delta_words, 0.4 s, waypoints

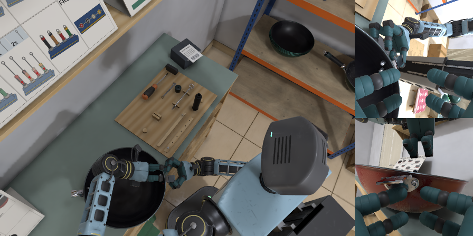R 33 1033 272, -90 -31 -29, -26 -16 95, 14, tips 19 -15 109, 19 15 109, -19 15 110, -19 -15 109. L 19 930 247, 79 62 7, 62 -77 -17, 30, tips 19 23 109, 19 -23 109, -19 -23 109, -19 23 109. Base. Camera 1090, 8 88 46, 100 -9 0

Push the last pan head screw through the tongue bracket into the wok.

R left 1 up 1 away 1 cw 1 open 1t500499501i500500500m500501500r500500500 L right 25 down 2 away 4 tipnear 32 ccw 29 tipleft 6 close 1t500500500i500500500m500500500r500500500 B500501500
